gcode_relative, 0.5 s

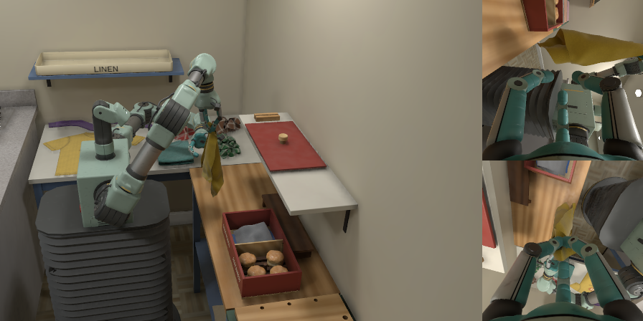R 407 36 403, 12 -1 -99, -95 27 -12, 0, tips 0 -6 148, 5 2 148, -6 6 149. L 406 207 200, -11 -98 -18, 48 -21 85, 34, tips 0 26 147, 22 -12 147, -22 -12 146. Base. Camera 127 -1540 1156, 22 85 -49, 97 -22 4

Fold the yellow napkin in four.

T1 G91 G1 X1.4 Y1.3 Z-4.3 A4.6 B1.2 C-18.5 S34.1
T2 G91 G1 X4.5 Y-3.1 Z-2.6 A-0.1 B-0.1 C1.4 S34.5
